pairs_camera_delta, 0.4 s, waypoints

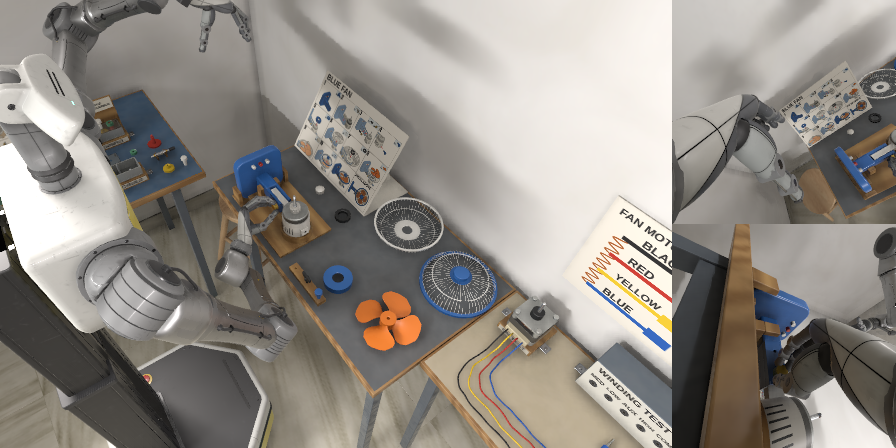R -197 -48 1439, 81 -45 38, -49 -87 3, 12, tips 16 37 133, 26 65 135, 6 66 135, -11 61 132. L -290 -477 1220, -1 64 77, -83 43 -37, 104, tips 9 10 133, 25 -112 135, 7 -113 135, -11 -113 131. Base. Camera 1959, 1 -63 -77

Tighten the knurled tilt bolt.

R: position x=+0 y=+0 z=+0 rotation rx=+0.2 ry=-0.1 rz=+0.2 grip=+3 thumb thumb_x=+0 thumb_y=-1 thumb_z=+0 index index_x=+1 index_y=+1 index_z=+0 middle middle_x=+0 middle_y=+1 middle_z=+0 ring ring_x=+0 ring_y=+2 ring_z=+0 | L: position x=+0 y=+0 z=+0 rotation rx=+0.0 ry=+0.0 rz=+0.0 | base forward=+0 left=+0 turn_left=+0.0
